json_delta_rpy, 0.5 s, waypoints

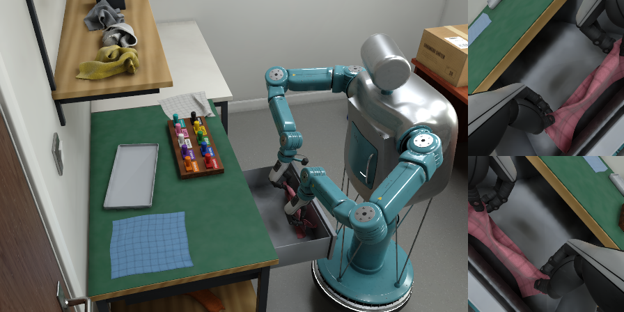R 407 -91 735, -42 -4 -91, 90 8 -42, 0, tips 15 31 124, 21 44 123, 4 45 124. L 406 95 736, -42 3 -91, -90 8 42, 0, tips 19 -46 122, 21 -61 125, 4 -54 123. Base. Camera 933 1130 1901, -20 -77 -61, -97 24 1

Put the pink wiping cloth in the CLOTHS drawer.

{"right": {"position": {"x": 21.3, "y": -0.2, "z": -27.3}, "rotation": {"roll": 0.0, "pitch": 0.0, "yaw": -0.4}, "thumb": {"thumb_x": 1.3, "thumb_y": 19.1, "thumb_z": -6.2}, "index": {"index_x": -1.2, "index_y": -9.6, "index_z": -5.2}, "middle": {"middle_x": 1.0, "middle_y": -3.8, "middle_z": -2.7}}, "left": {"position": {"x": 22.0, "y": 0.4, "z": -28.2}, "rotation": {"roll": -0.1, "pitch": -0.5, "yaw": 0.0}, "thumb": {"thumb_x": -1.0, "thumb_y": -12.1, "thumb_z": -5.2}, "index": {"index_x": -1.0, "index_y": 13.8, "index_z": -5.2}, "middle": {"middle_x": 0.3, "middle_y": 1.7, "middle_z": -0.4}}, "base": {"forward": -0.1, "left": -0.1, "turn_left": 0.0}}
